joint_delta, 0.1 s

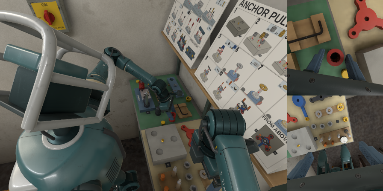R joints 116 33 -89 107 -65 98 -104, 383 -97 1122, 0 0 -100, 0 -100 0, 110. L joints 90 76 -111 117 -108 48 19, 441 309 868, 37 -20 -91, -46 -89 0, 50. Torso joints 389. Base. Camera 202 -268 1605, 9 72 -69, 99 -16 -3

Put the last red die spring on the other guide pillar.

L501501501501501501499476 B500500500
